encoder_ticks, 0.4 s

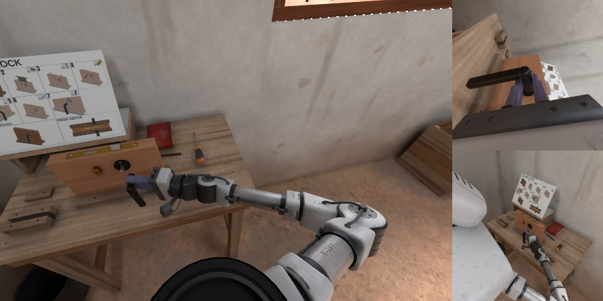R joints 68 73 -113 132 -5 10 153, 603 235 155, 20 98 -2, -6 4 100, 20. Torso joints 687. Base. Camera 250 -7 639, 68 -6 -73, -9 -100 0
2821,2883,757,3547,1988,2166,3789,20,687,0,0,2048

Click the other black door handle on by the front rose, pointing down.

2758,2843,754,3522,2052,2124,3736,0,687,0,0,2048
